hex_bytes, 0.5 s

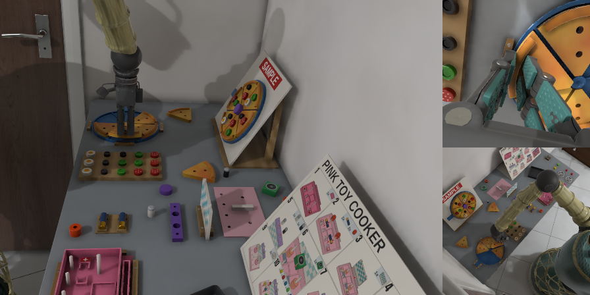R -230 633 1155, 0 100 -4, -15 4 99, 14. Camera 683, 6 50 86, 99 -11 0

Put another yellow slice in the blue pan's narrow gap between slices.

80282B8767E17EE7F2E99
